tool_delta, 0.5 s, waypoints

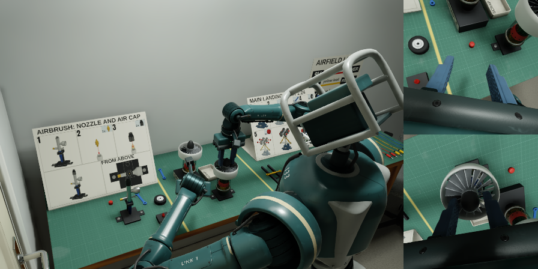R 143 720 1020, -1 100 0, -92 -1 -39, 38. L 23 760 887, 3 71 70, 100 0 -4, 52. Base. Camera 885, 3 51 86, 100 -7 0

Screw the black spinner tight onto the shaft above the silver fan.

R500500500500500500479 L500500500 B500500500
